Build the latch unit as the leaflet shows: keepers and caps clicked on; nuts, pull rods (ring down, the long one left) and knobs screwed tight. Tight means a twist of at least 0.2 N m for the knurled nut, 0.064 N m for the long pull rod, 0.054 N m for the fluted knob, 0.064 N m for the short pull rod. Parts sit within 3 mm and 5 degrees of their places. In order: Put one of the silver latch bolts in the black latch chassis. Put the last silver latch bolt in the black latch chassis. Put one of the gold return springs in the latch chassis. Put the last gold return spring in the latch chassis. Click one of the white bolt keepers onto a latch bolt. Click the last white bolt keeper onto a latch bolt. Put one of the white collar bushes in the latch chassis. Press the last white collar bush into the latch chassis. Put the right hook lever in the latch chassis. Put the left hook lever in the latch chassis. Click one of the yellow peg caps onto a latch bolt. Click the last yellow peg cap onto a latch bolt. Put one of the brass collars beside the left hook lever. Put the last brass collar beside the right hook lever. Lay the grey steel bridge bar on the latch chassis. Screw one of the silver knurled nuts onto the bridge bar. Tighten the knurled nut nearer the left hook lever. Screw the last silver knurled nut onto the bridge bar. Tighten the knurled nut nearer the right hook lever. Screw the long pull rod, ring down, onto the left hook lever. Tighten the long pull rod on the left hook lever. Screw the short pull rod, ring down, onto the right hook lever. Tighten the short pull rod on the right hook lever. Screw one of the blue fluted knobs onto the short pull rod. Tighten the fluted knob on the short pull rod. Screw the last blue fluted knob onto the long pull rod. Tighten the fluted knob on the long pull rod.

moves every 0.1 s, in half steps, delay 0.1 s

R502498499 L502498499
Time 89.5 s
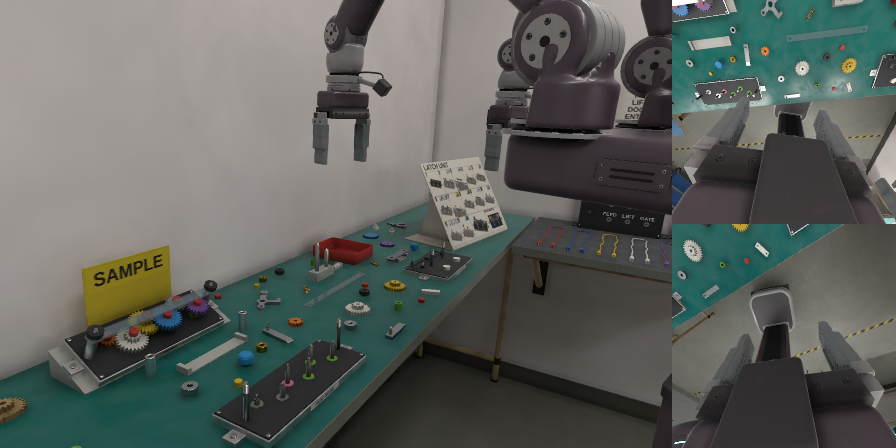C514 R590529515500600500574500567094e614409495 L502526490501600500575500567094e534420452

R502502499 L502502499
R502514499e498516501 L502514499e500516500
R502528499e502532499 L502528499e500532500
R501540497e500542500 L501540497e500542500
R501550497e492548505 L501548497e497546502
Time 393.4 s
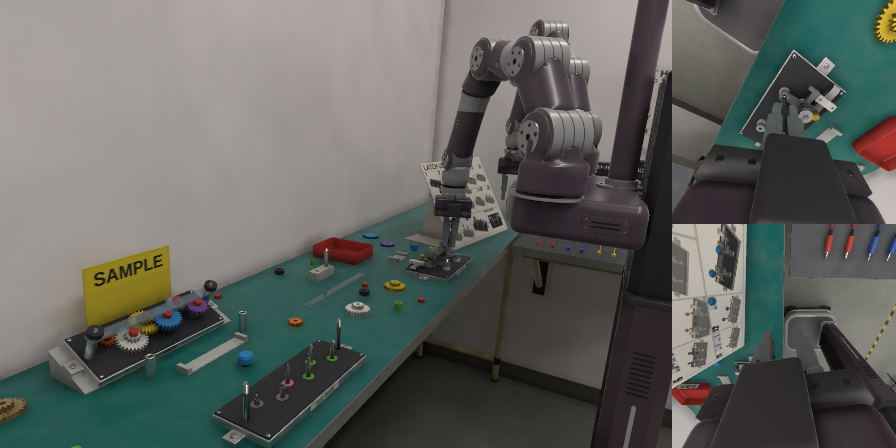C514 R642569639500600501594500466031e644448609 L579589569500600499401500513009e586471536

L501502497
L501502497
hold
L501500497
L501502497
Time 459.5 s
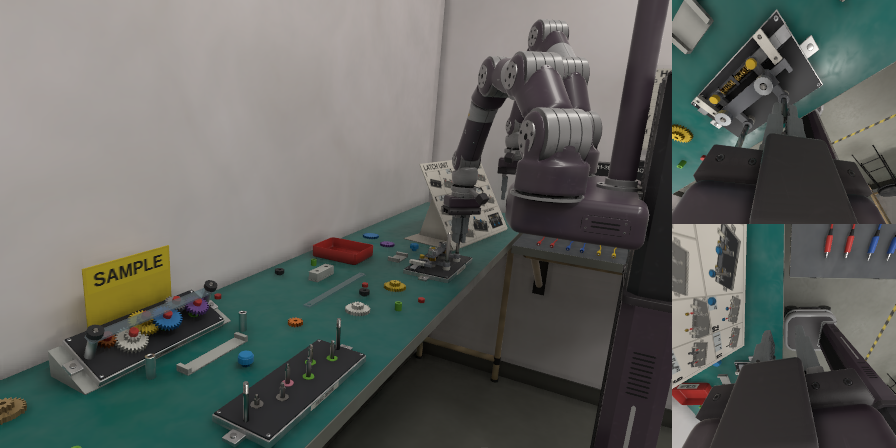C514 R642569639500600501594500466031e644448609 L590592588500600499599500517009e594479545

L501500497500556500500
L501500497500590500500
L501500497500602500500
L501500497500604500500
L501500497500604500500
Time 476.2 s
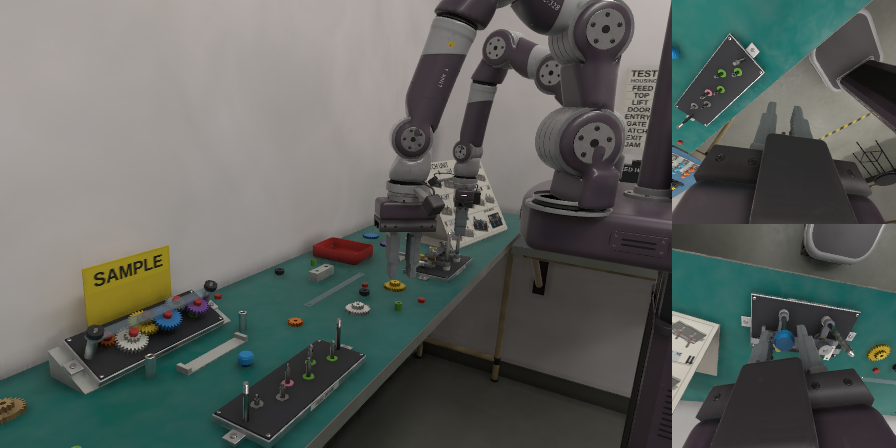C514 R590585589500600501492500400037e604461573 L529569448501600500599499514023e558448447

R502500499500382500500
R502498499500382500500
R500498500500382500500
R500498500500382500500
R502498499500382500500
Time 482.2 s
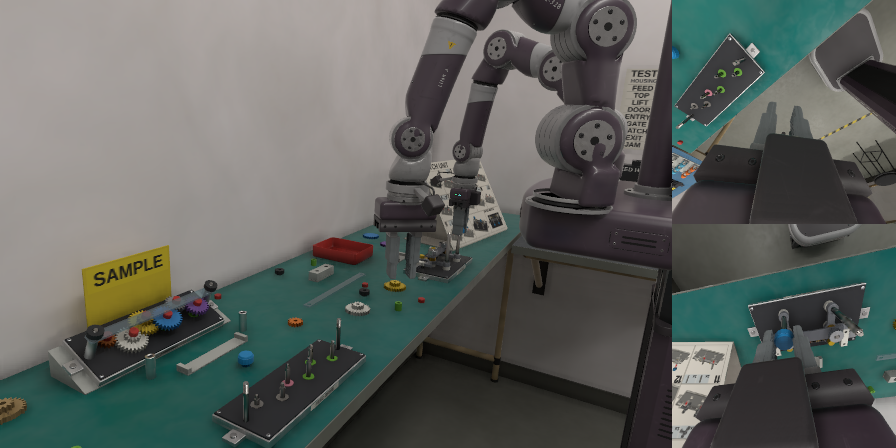C514 R590585589499600500443500418027e604462572 L529569448501600500599499514023e558448447

hold
hold
R502498499500500500515
R502498499500500500510
hold
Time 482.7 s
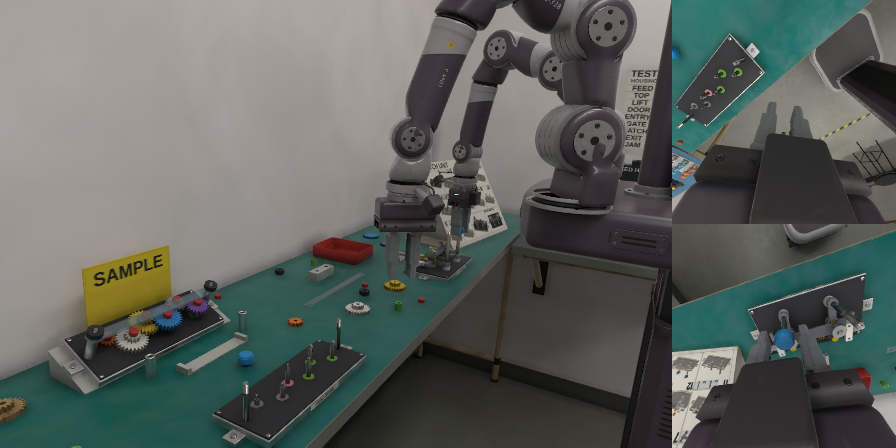C514 R590585589500600500439500421040e604462572 L529569448501600500599499514023e558448447

hold
R502498499500474500500
R502498499500426500500
R502498499501394502500
R502500499501384502500
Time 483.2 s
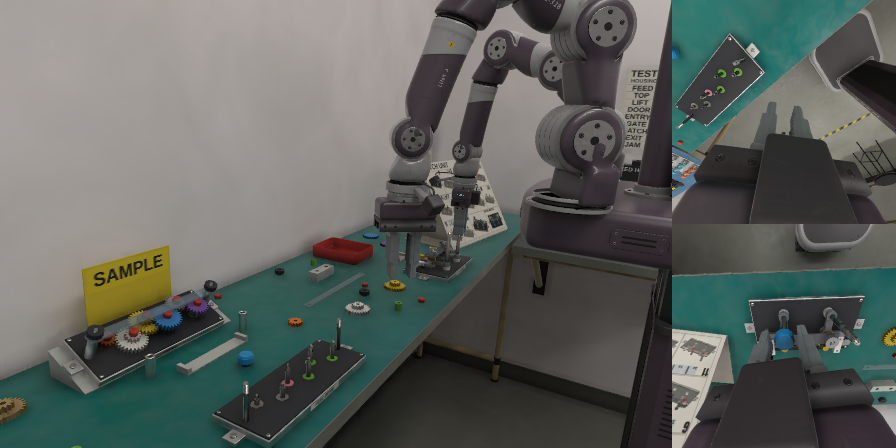C514 R590585589500600500472500404037e604462572 L529569448501600500599499514023e558448447

R502500499500382500500
R502498499500380500500
R502498499500380500500
R503498501500382500500
R503498501500382500500
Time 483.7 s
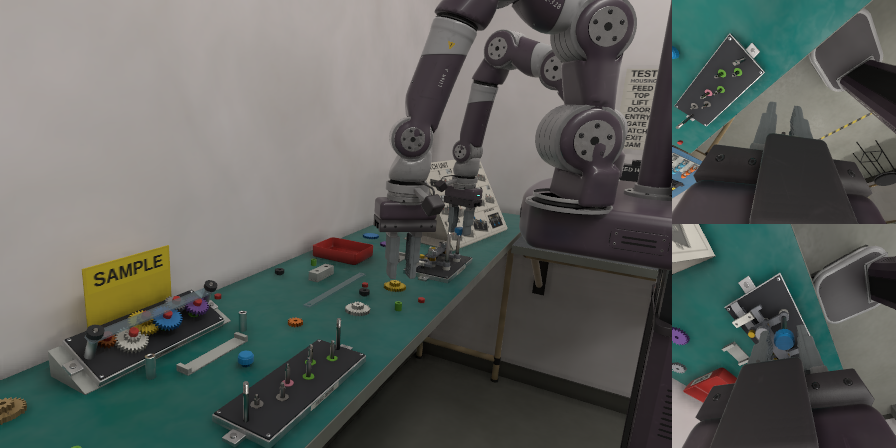C514 R590585589500600500574500433037e604462572 L529569448501600500599499514023e558448447

R502498499500382500500
R500500500500384500500
R500500500500382500500
R502498499500382500500
R502498499500382500500
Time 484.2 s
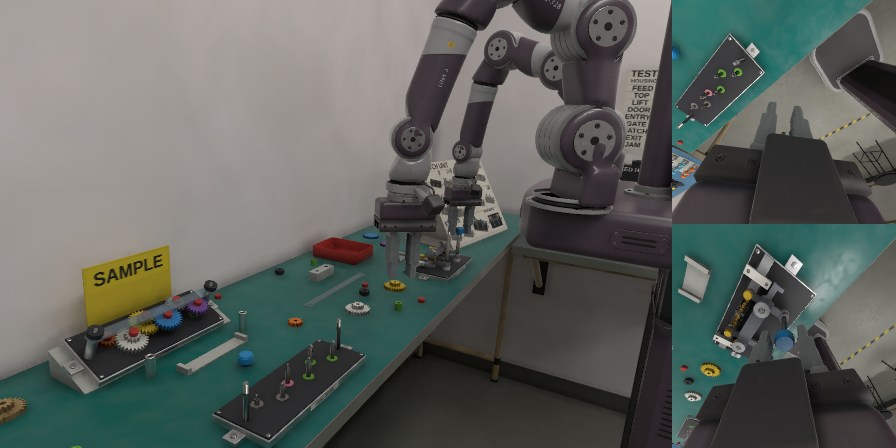C514 R590585589500600500597500526037e604462572 L529569448501600500599499514023e558448447

R502498499500382500500
R502498499500382500500
R502498499500382500500
R502498499500382500500
R502498499500382500500
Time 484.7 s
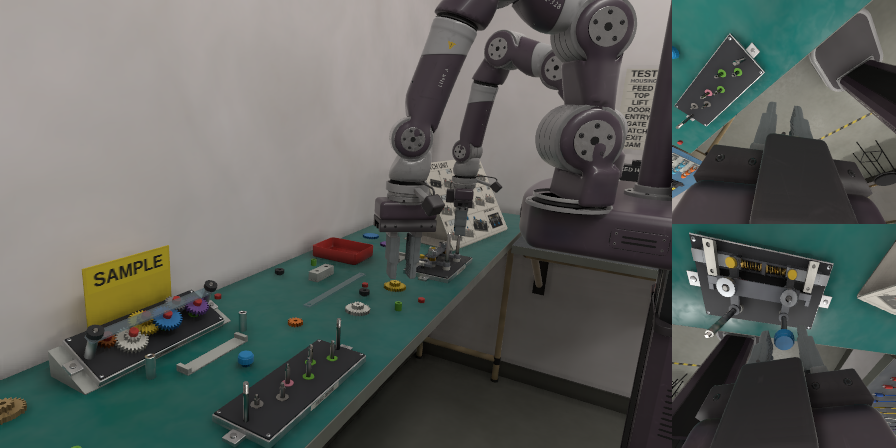C514 R590585589500600500519500598037e605462572 L529569448501600500599499514023e558448447

R502498499501382502500
R502500499501382502500e496498505 Le502500499
R503500501502382499500
R502498499502382499500
R502498499500382500500
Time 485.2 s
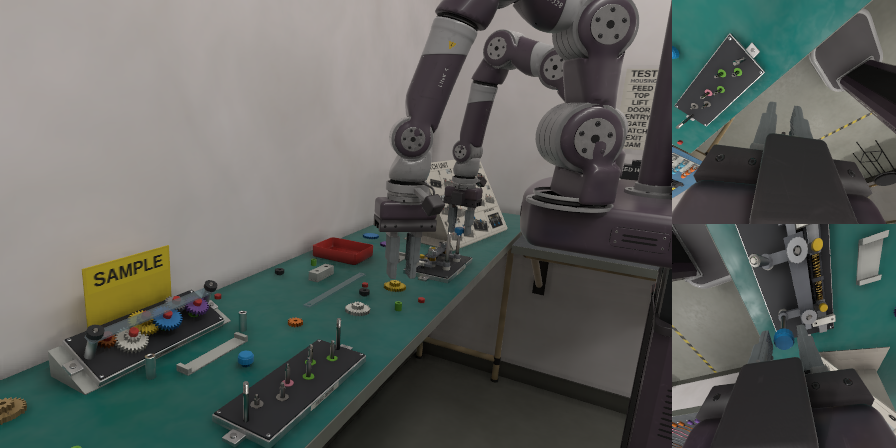C514 R590585589500600501414499550037e604462572 L529569448501600500599499514023e559448447

R502498499500382500500
R502498499500384500500
R502498499500410500500
R502498499500456500500
hold
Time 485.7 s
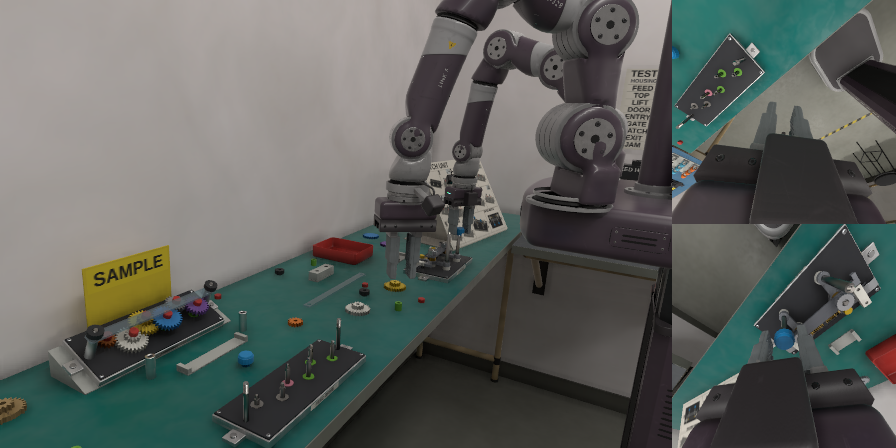C514 R590585589500600501409500458037e604462572 L529569448501600500599499514023e559449447

hold
hold
hold
R503500501
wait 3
R502498499500498500495
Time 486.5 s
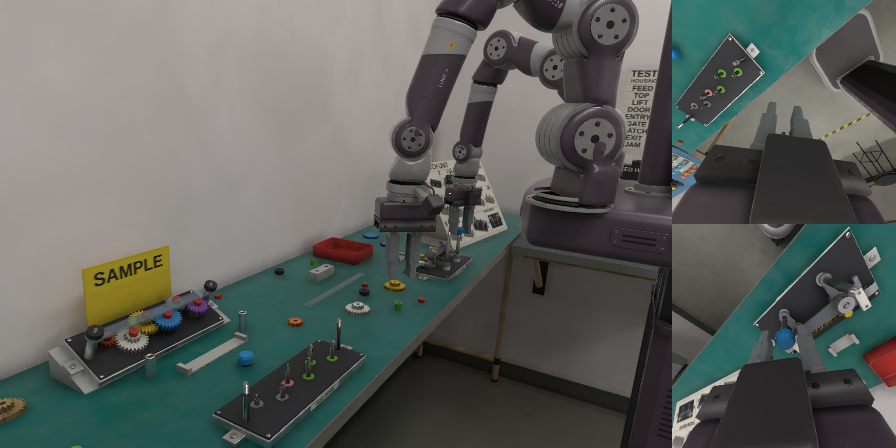C514 R590585589500600500410500457037e604462572 L529569448501600500599499514023e559449447

hold
R502498499501500502495
R502498499501500502495
R502498499500500500495
R502498499500500500495
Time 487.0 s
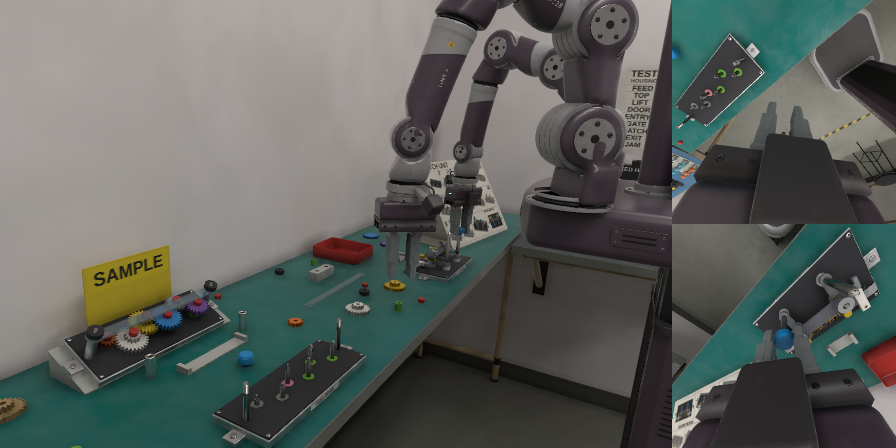C514 R590585589499600501410500457028e604462572 L529569448501600500599499514023e559449447

hold
R502498499500500500495
R502498499500528500500
R502498499500574500504
R502498499500606500500
R502498499500616500500
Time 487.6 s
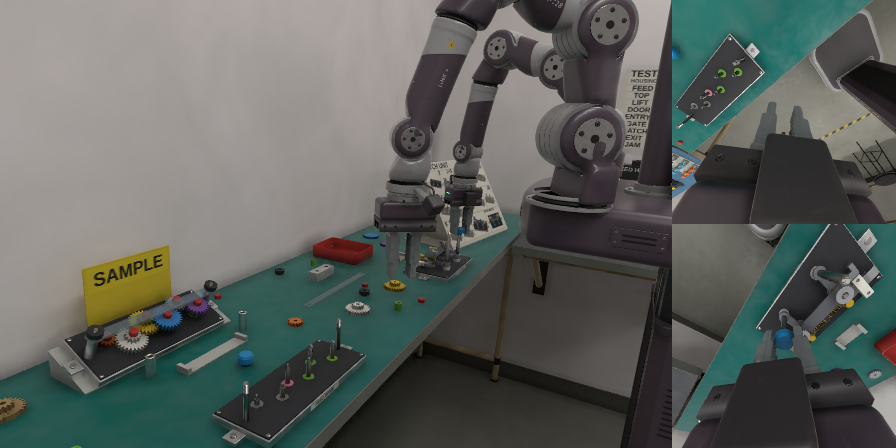C514 R590585589500600501402500481027e604462572 L529569448501600500599499514023e559449447

R502498499500618500500
R502498499500618500500
R502498499500616500500
R502498499500616500500
R503498501501618502500
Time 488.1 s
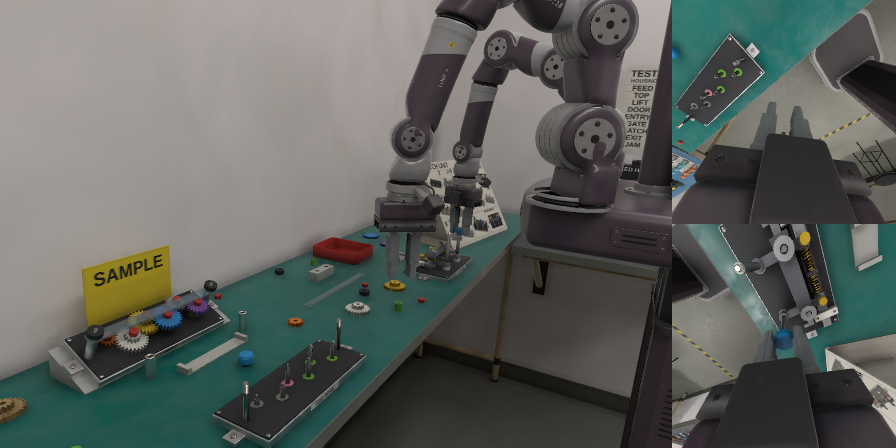C514 R590585589500600500439500579027e604462572 L529569448501600500599499514023e559449447

R503498501501618502500
R502498499500618500500
R502500499500618500500
R502498499500618500500
R502498499500618500500
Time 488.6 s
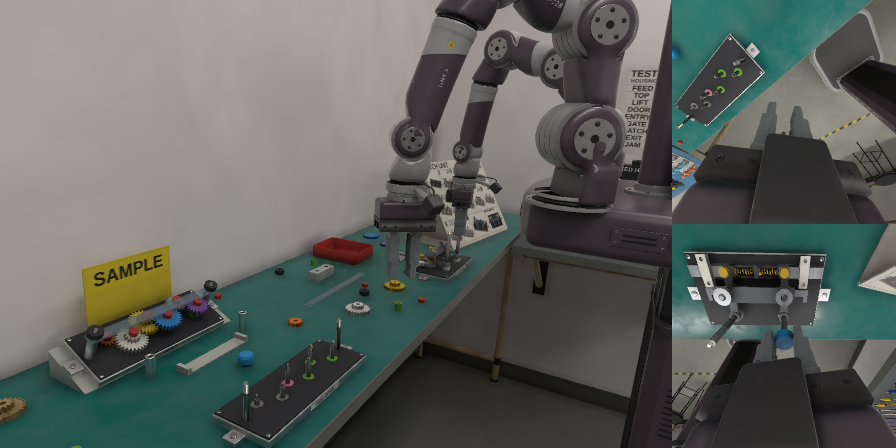C514 R590585589500600500544500590027e604462572 L529569448501600500599499514023e559449447

R502498499500618500500
R502498499500618500500
R503498501500616500500
R503498501500618500500
R502498499500618500500
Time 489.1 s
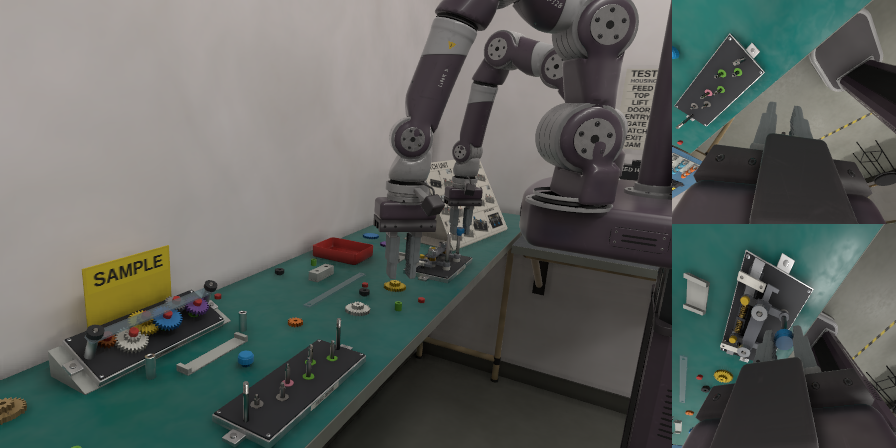C514 R590585589500600500599500511027e605462572 L529569448501600500599499514023e559449447

R502498499500618500500
R502498499500618500500
R503498498500618500500
R503500498500618500500
R503498498500616500500
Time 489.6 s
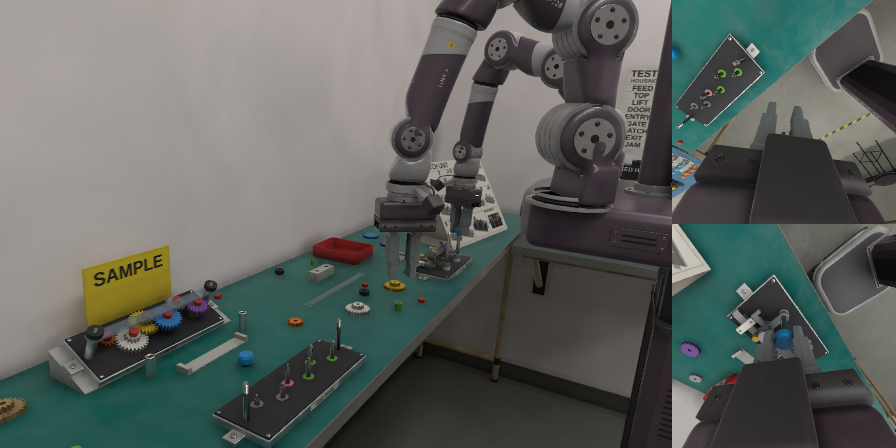C514 R590585589499600500544500410027e605462572 L529569448501600500599499514023e559449447

R502498499499616498500
R502498499499618498500
R502498499500592500500
R502498499500544500500
hold
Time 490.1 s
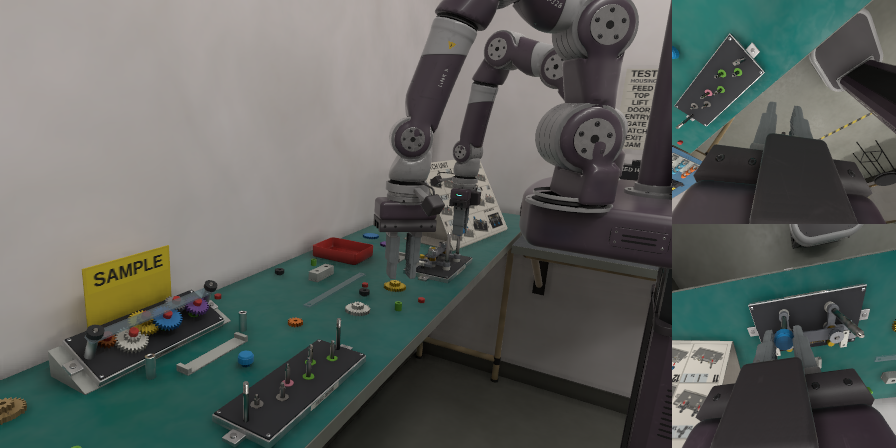C514 R590585589499600500445500417027e605462572 L529569448501600500599499514023e559449447

hold
R502498499500500500514
R502498499500500500510
hold
hold
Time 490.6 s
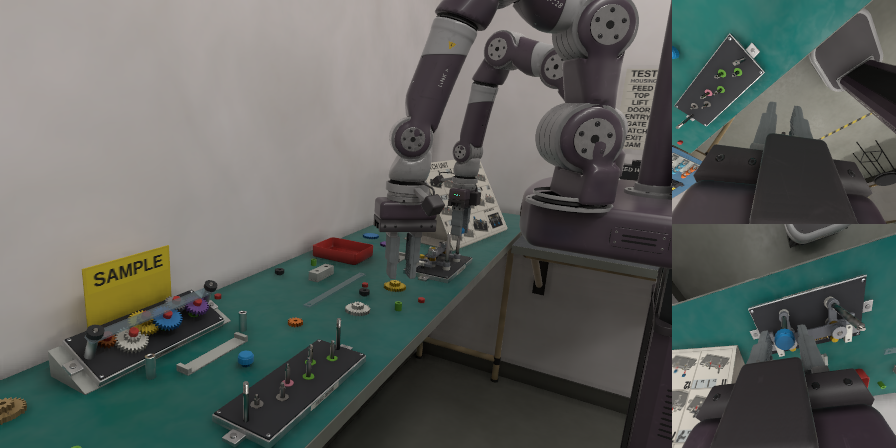C514 R590585589499600500441500419037e605462572 L529569448501600500599499514023e559449447

R502500499500492500500
R502500499500450500500
R502498499500406500500
R502498499501386502500
R502498499501384502500
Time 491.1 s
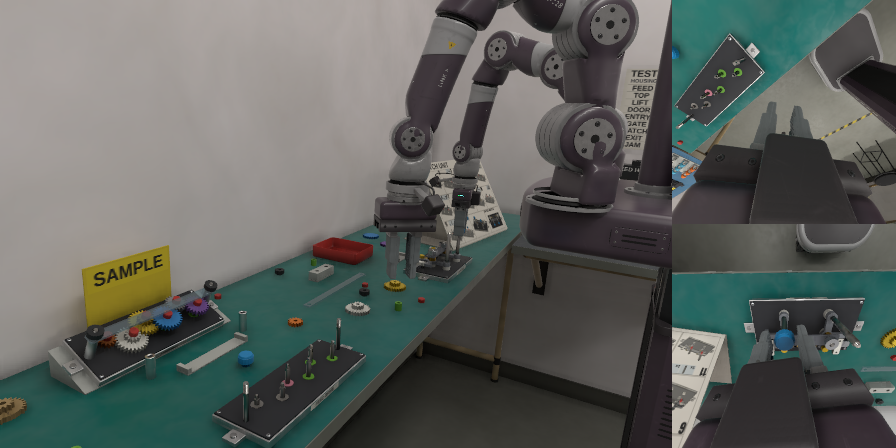C514 R590586589500600500474500403037e605462572 L529569448501600500599499514023e559449447

R502498499500384500500
R502498499500382500500
R502498499500382500500
R502498499500382500500
R502500499500384500500
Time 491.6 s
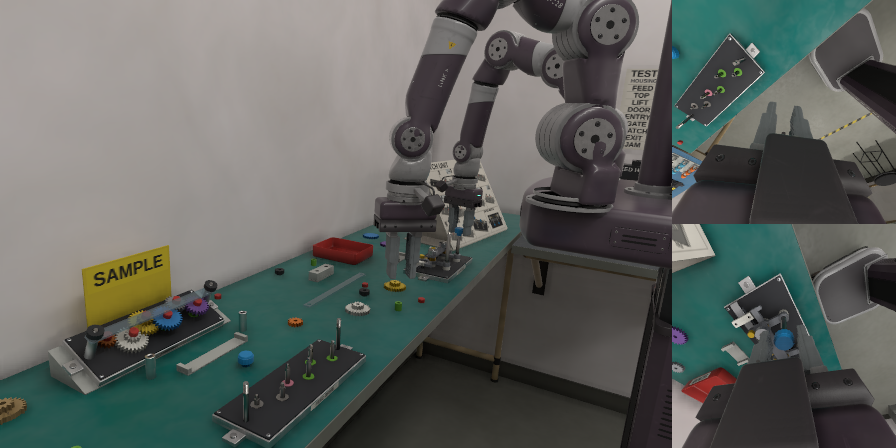C514 R590585589500600500575500434037e605462572 L529569448501600500599499514023e559449447

R502500499500384500500
R502498499500382500500
R502498499500382500500
R502498499500382500500
R503498501500382500500
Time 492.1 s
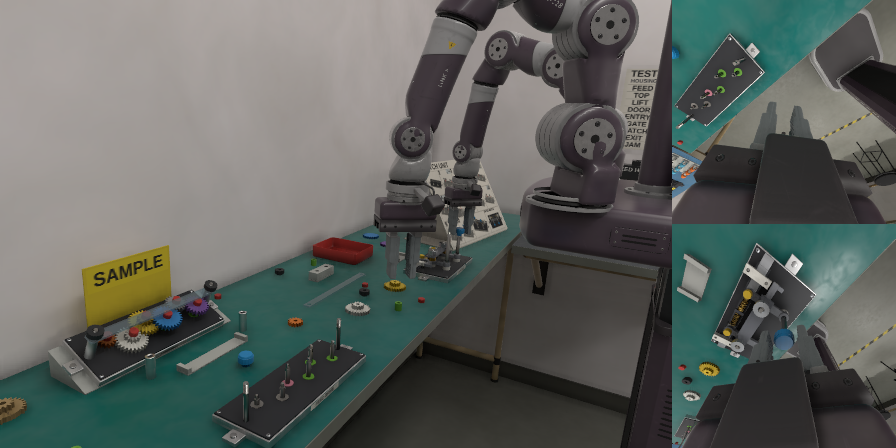C514 R590585589500600500596500527037e605462572 L529569448501600500599499514023e559449447

R503498501500384500500
R502500499500384500500
R502500499500382500500
R502498499500382500500
R502498499500382500500
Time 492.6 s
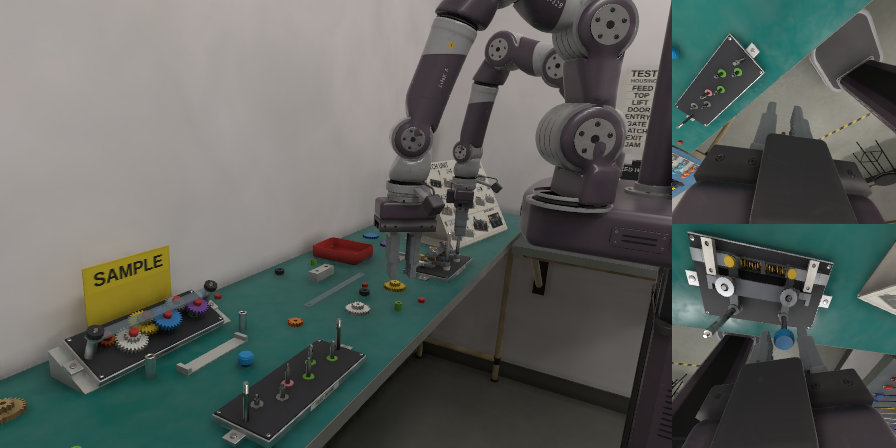C514 R590586589500600500507500600037e605462572 L529569448501600500599499514023e559449447

R502498499500382500500
R502498499501382502500
R502498499501382502500
R502498499500382500500
R502498499500382500500
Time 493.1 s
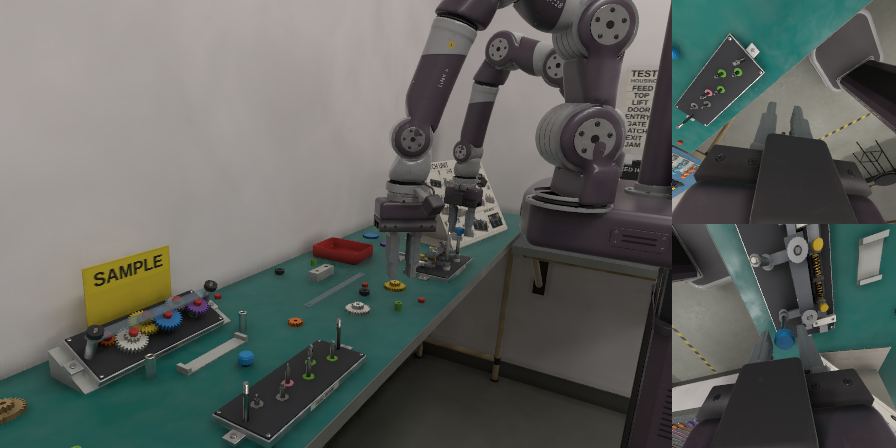C514 R590585589499600500414499551037e605462572 L529569448501600500599499514023e559449447

R500500500501384502500
R500498500501392502500
R502498499500432500500
R502498499500476500500
hold
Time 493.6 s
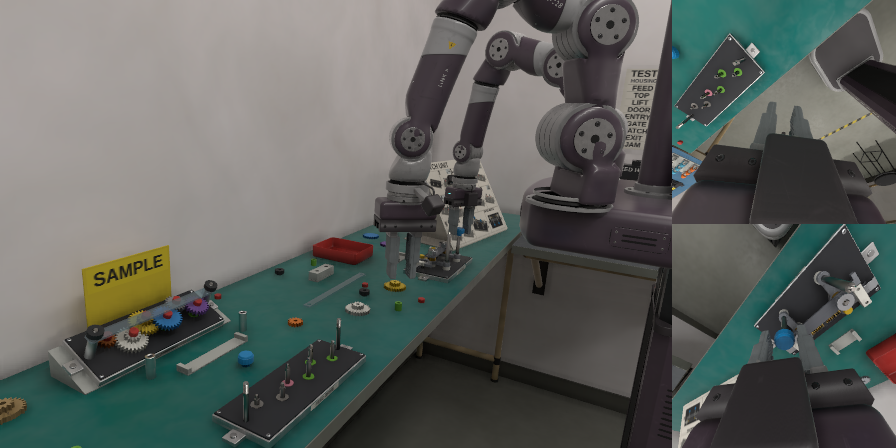C514 R590585589499600500409500459037e605462571 L529569448501600500599499514023e559449447

hold
R502498499500500500495
hold
R502498499500500500495
hold
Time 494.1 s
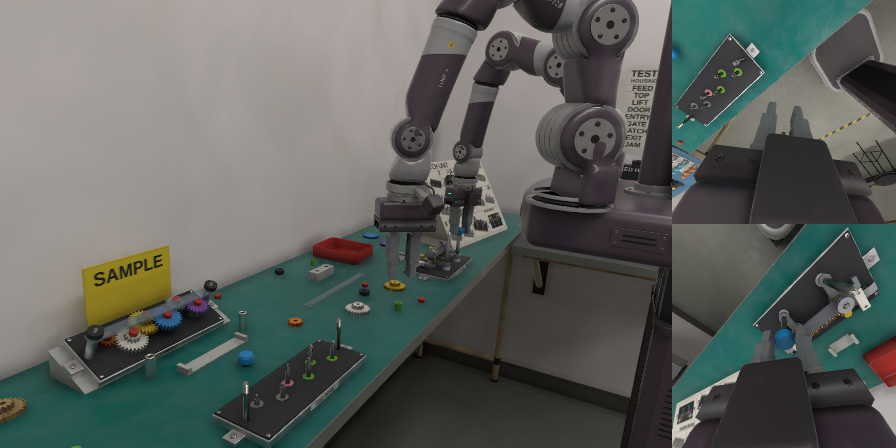C514 R590585589500600500409500458028e605462571 L529569448501600500599499514023e559449447

R502500499500500500495
hold
R503500501500508500495
R503500501500550500500
R502500499500594500504
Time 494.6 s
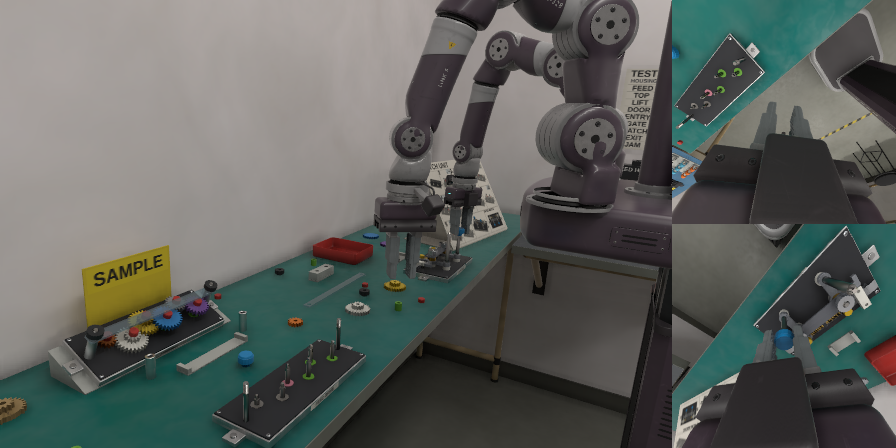C514 R590585589500600500407499464027e605462572 L529569448501600500599499514023e559449447

R502500499502616499500
R502500499502618499500
R503500501500618500500
R503500501500618500500
R503500501500618500500
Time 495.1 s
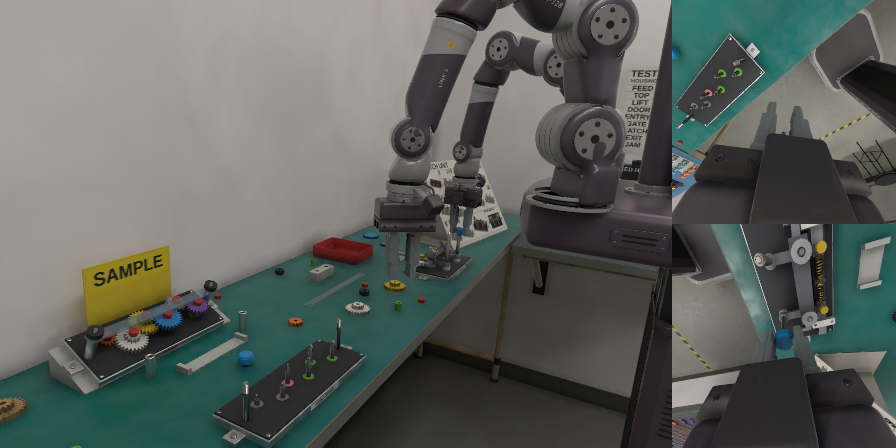C514 R590585589499600500424499566027e605462571 L529569448501600500599499514023e559449447

R502500499500618500500
R502500499500620500500
R502500499500618500500
R503500501500618500500
R503500501500618500500
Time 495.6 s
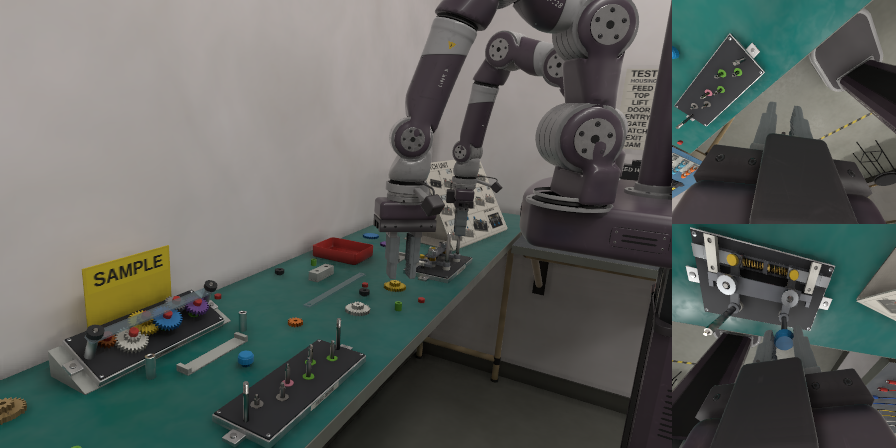C514 R590586589500600501526500597027e605462571 L529569448501600500599499514023e559449447

R503500498500618500500
R503500498500618500500
R503500498500618500500
R502500499500618500500
R502500499500618500500
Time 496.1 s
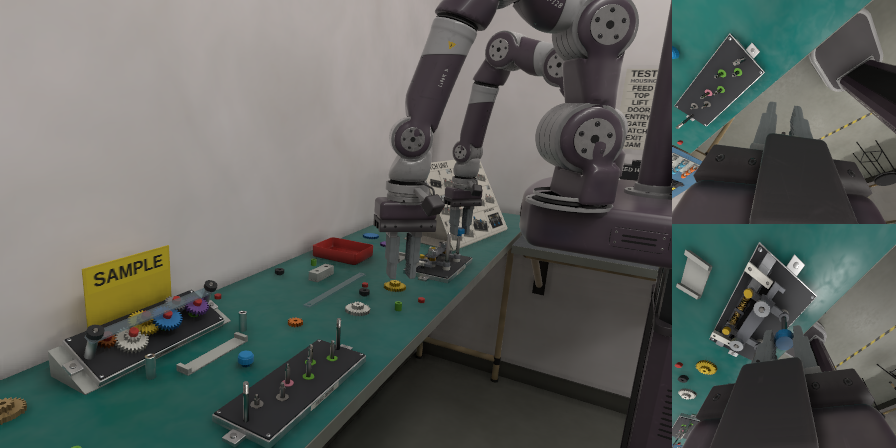C514 R590586589500600501598500520027e605462571 L529569448501600500599499514023e559449447

R502500499500618500500
R502500499500618500500
R502500499500620500500
R502500499500620500500
R502500499500618500500
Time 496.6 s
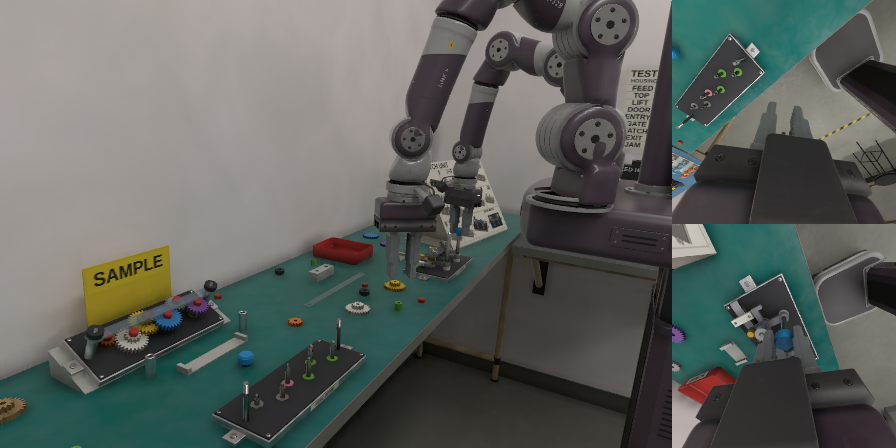C514 R590586589500600500560500420027e605463571 L529569448501600500599499514023e559449447

R502500499500618500500
R502500499500620500500
R502500499500618500500
R502500499500610500500
R502500499500568500500
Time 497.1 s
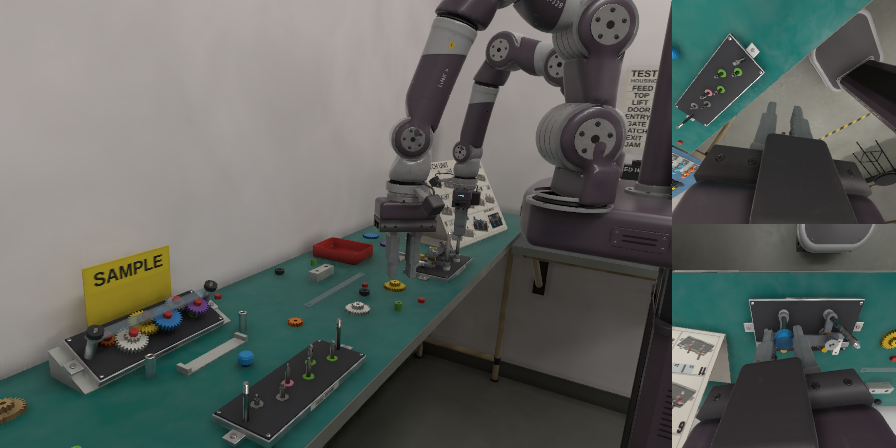C514 R590586589499600500455500410027e605463571 L529569448501600500599499514023e559449447

R502500499500524500500
hold
hold
R502500499500500500515
R502500499500500500510
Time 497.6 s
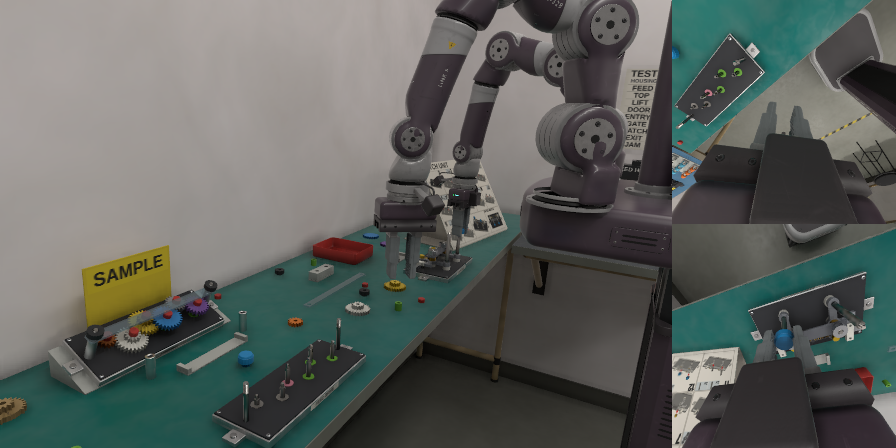C514 R590586589500600500438500421027e605463571 L529569448501600500599499514023e559449447

hold
hold
R503496501500492500500
R503498501500450500500
R502498499500406500500
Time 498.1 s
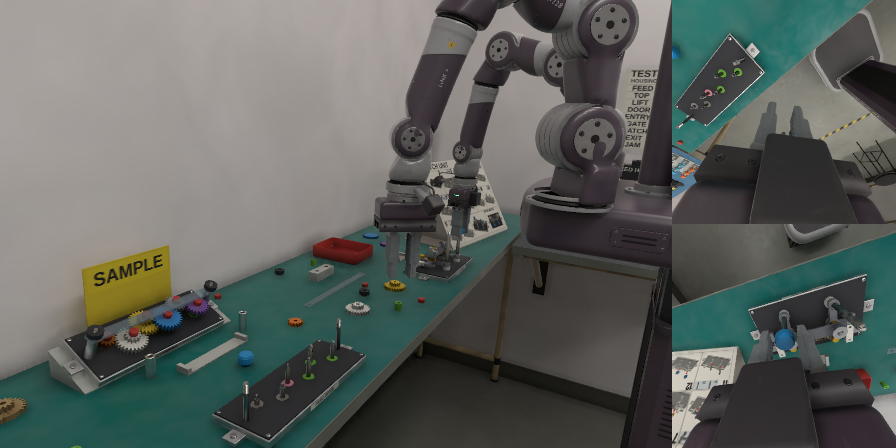C514 R590586589500600500444500417037e605463571 L529569448501600500599499514023e559449447

R502498499500388500500
R502498499500384500500
R502500499500382500500
R502498499498382501500
R502498499498382501500
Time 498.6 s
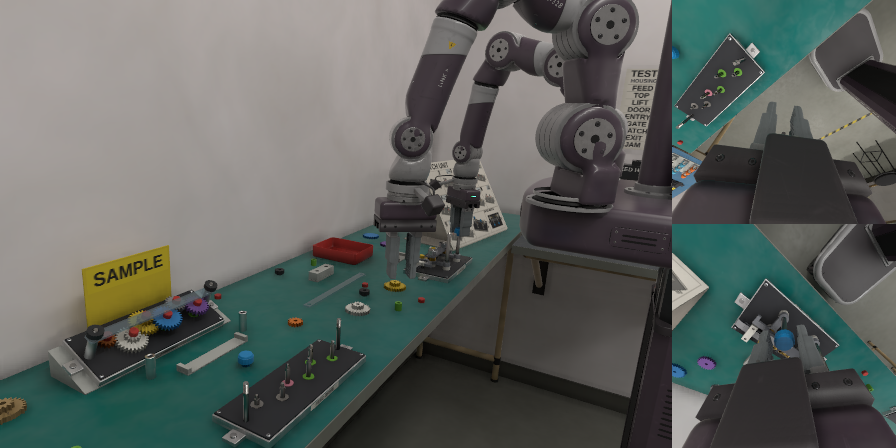C514 R590586589500600500546500411037e605463571 L529569448501600500599499514023e559449447

R502498499500384500500
R502500499500382500500
R502500499500382500500
R500498500500384500500
R502498499500382500500
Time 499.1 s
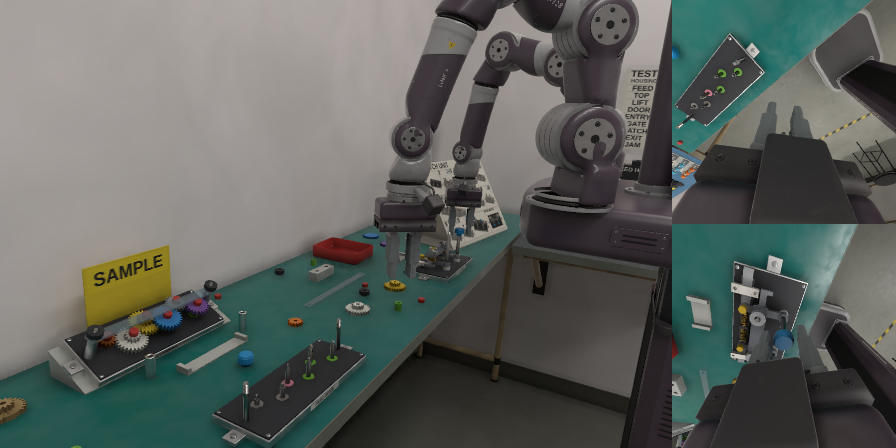C514 R590586589500600500600500501037e605463571 L529569448501600500599499514023e559449447

R502498499500384500500
R502498499500390500500
R502498499500432500500
R502500499500476500500
hold
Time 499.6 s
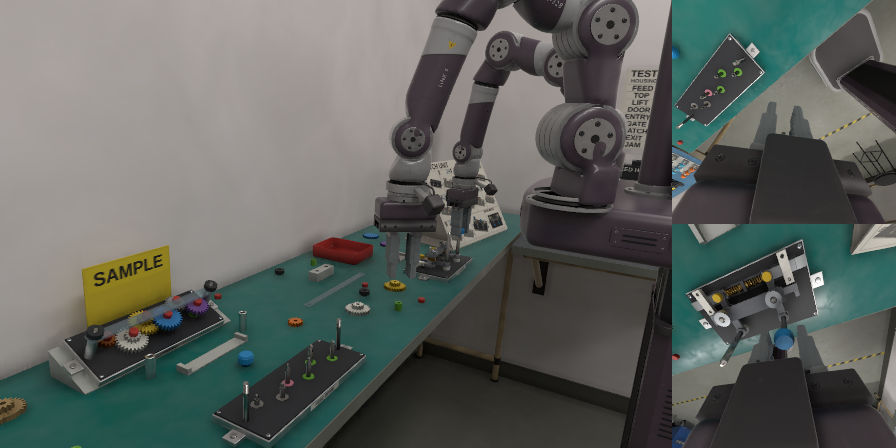C514 R590586589500600501564500576037e605462571 L529569448501600500599499514023e559449447

hold
R503498501500500500495
hold
R502498499500502500495
hold
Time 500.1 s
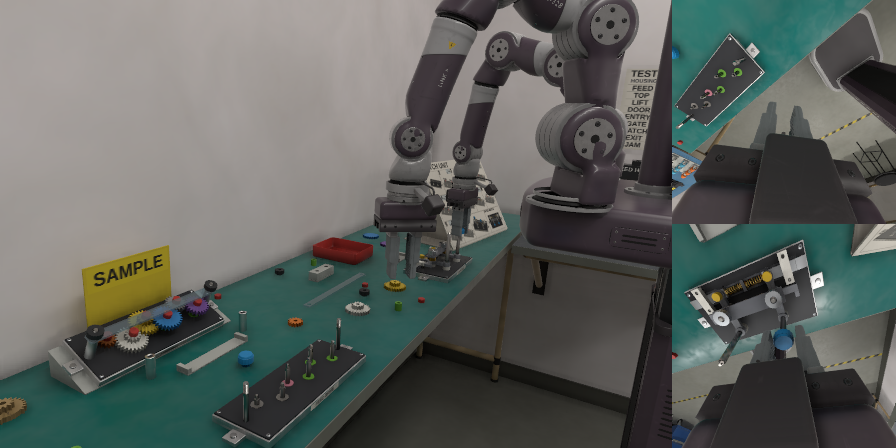C514 R590586589500600501564500577028e605463571 L529569448501600500599499514023e559449447

R502498499500500500495
hold
R502498499500508500495
R502498499500546500500
R502498499500586500504
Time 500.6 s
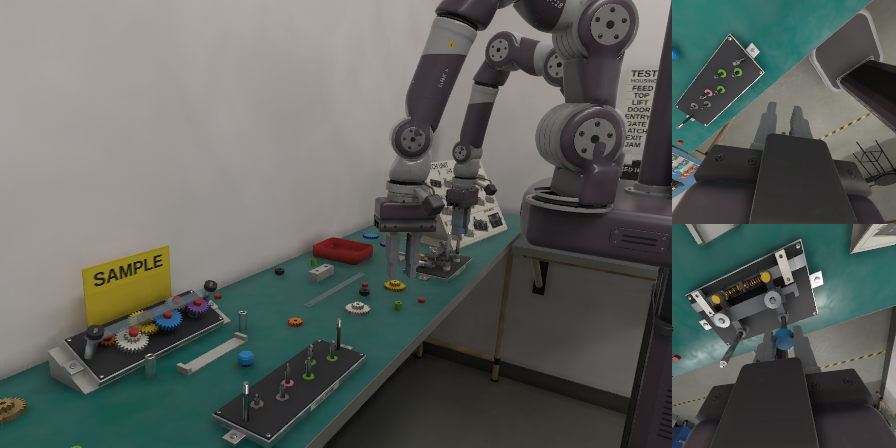C514 R590586589500600500570500572027e605463571 L529569448501600500599499514023e559449447

R502498499501604502500
R502498499501608502500
R502498499500608500500
R500498500500608500500
R500498500500608500500
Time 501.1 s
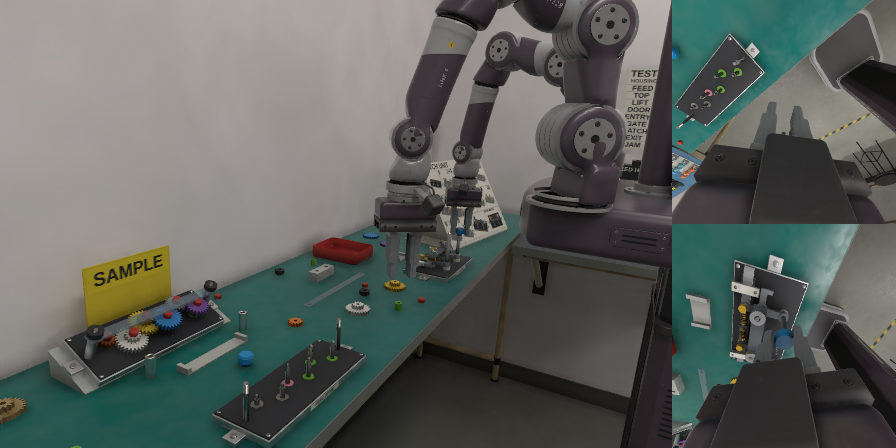C514 R590586589500600500598500482027e605463571 L529569448501600500599499514023e559449447

R502498499501608502500
R502498499501608502500
R503498501500600500500
R503498501500562500500
R502498499503522501500
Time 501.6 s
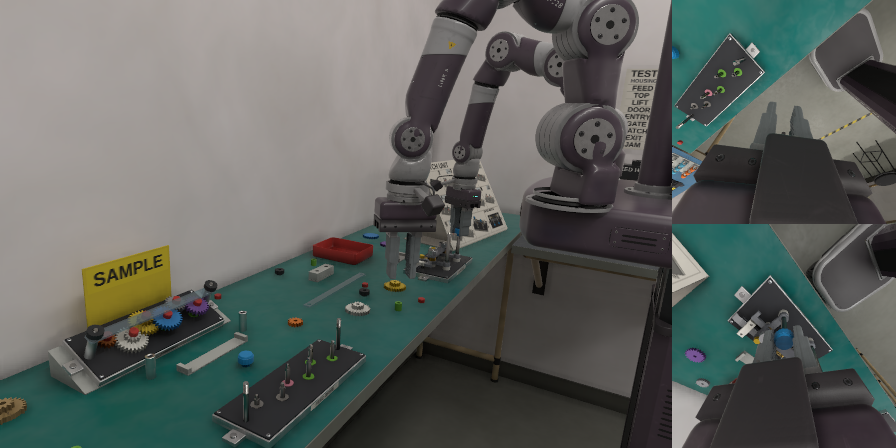C514 R590586589500600500542500409027e605463571 L529569448501600500599499514023e559449447

hold
R502498499500500500500
hold
hold
R503498501500514500500
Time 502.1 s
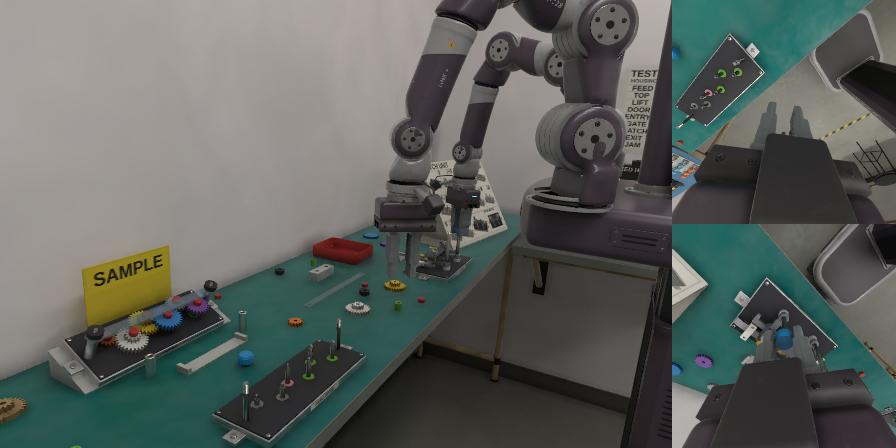C514 R590586589500600500538500407027e605463571 L529569448501600500599499514023e559449447

R503498501500524500500
R502498499500518500500
hold
hold
R503498501501496502500
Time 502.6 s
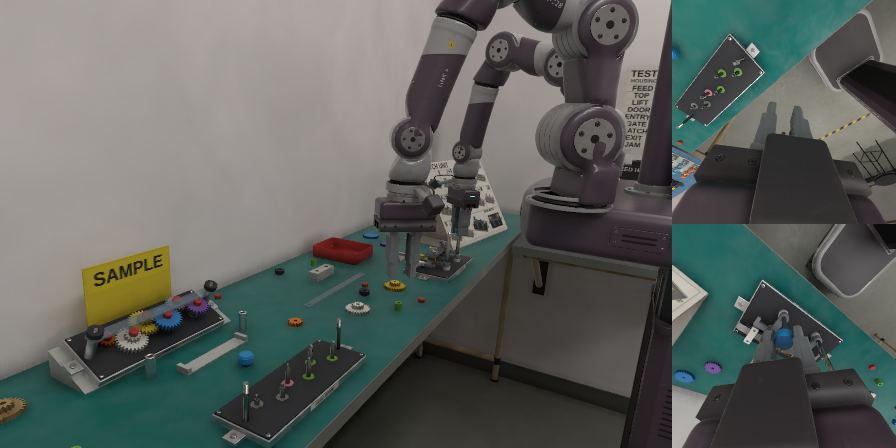C514 R590586589500600500527500404027e605463571 L529569448501600500599499514023e559449447

R503498501501492502500
hold
hold
R502498499500500500514 L502498499500500500518
R502498499500500500510
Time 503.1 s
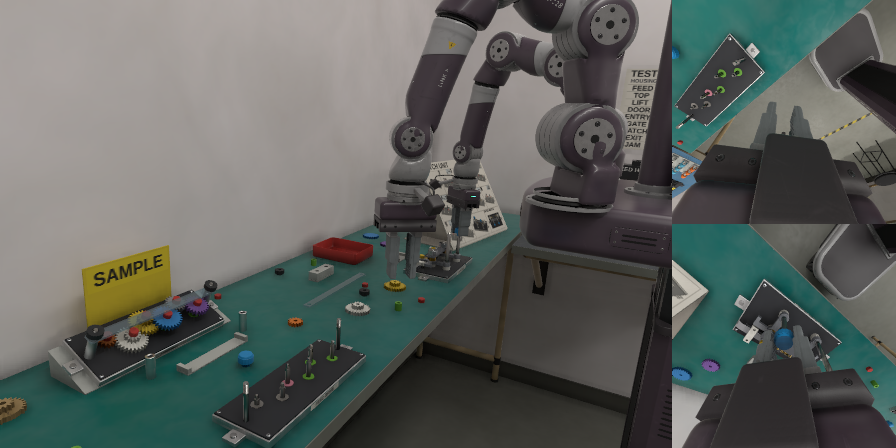C514 R590586589499600500530500405027e606463571 L529569448501600500599499514023e559449447

hold
hold
R502496499 L497502499500498500500
R502476499 L472510497500484500500
R506454498500496500500 L441520493500466500500
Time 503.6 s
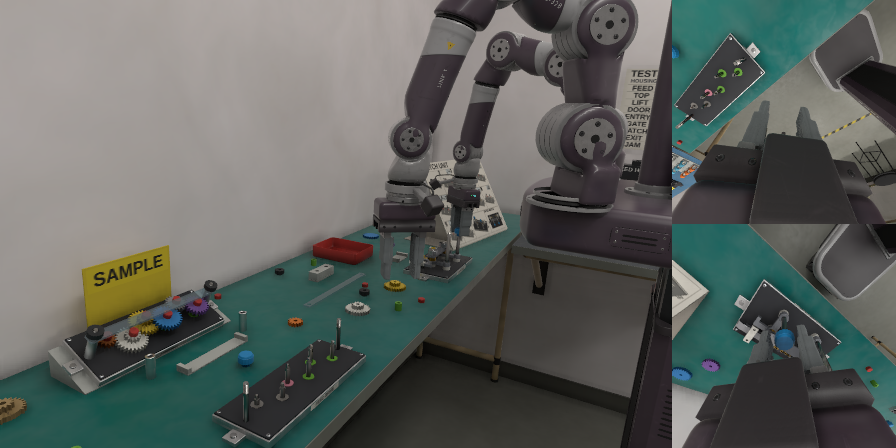C514 R590586589499600500530500405037e606463571 L529569448501600500599499515041e558449447

R536442493502480499500 L412530490500448500500
R569442489502464499500 L394536487501438502500
R583452484500458500500 L389538486499434503500
R581464486499462498500 L387536487499434503500
R563476490499472498500 L384538490499434503500
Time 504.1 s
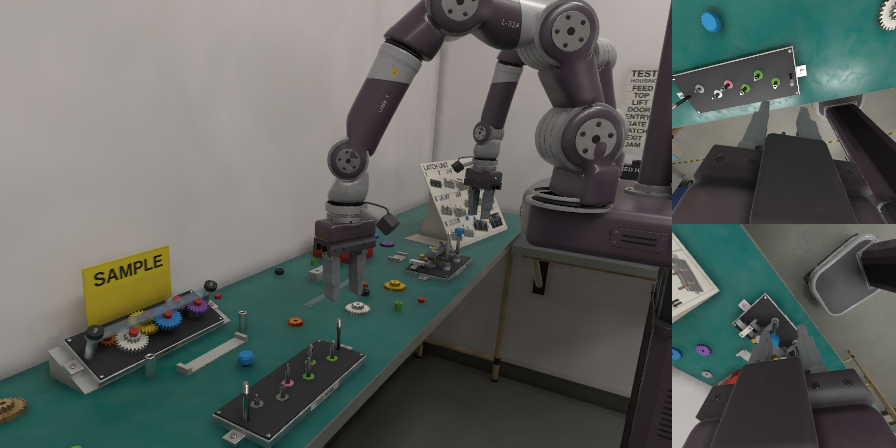C514 R604571586499600501554501416037e617450565 L502578446502600500577499563041e541461446

R542486494499482498500 L384540490499434503500
R522492498499490498500 L383540488499432503500
L385540488499434503500
L396542491499438503500
L412542490500446504500
